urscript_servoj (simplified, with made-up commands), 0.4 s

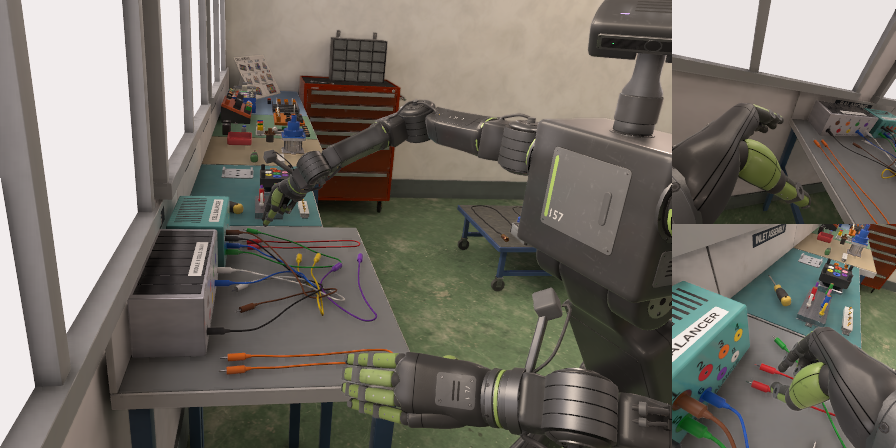R joints 92 80 -113 86 -136 65 -45, 465 -646 86, 44 -8 -89, -19 -98 0, 7, tips 15 31 124, 16 62 125, 7 43 73, -10 41 66, -21 39 59. L joints 32 50 -27 99 102 -43 14, 526 160 191, -2 -85 -53, -96 17 -23, 96, tips 15 12 123, 21 -106 124, 4 -106 125, -13 -107 122, -28 -104 102. Torso joints 456. Base. Camera 833 653 602, -37 -86 -36, -92 38 6
right: servoj([1.6062, 1.4047, -1.9719, 1.5047, -2.3821, 1.1389, -0.7813])
right: rq_move(237)
right: set_thumb([0.015, 0.031, 0.124])
right: set_index([0.016, 0.062, 0.125])
right: set_middle([0.007, 0.043, 0.073])
right: set_ring([-0.010, 0.041, 0.066])
right: set_little([-0.021, 0.039, 0.059])
left: servoj([0.5532, 0.8727, -0.4700, 1.7255, 1.7783, -0.7422, 0.2385])
left: rq_move(0)
left: set_thumb([0.015, 0.012, 0.123])
left: set_index([0.021, -0.106, 0.124])
left: set_middle([0.004, -0.106, 0.125])
left: set_ring([-0.013, -0.107, 0.122])
left: set_little([-0.028, -0.104, 0.102])
set_torso([0.456])
set_base([0.000, 0.000, 0.0000])

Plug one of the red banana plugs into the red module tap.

right: servoj([1.5183, 1.3620, -1.9983, 1.4529, -2.4190, 1.0523, -0.6956])
right: rq_move(239)
right: set_index([0.015, 0.062, 0.125])
right: set_middle([0.007, 0.043, 0.074])
right: set_ring([-0.010, 0.040, 0.066])
right: set_little([-0.021, 0.039, 0.058])
left: servoj([0.5521, 0.8744, -0.4695, 1.7279, 1.7782, -0.7413, 0.2396])
set_base([0.000, 0.000, 0.0002])
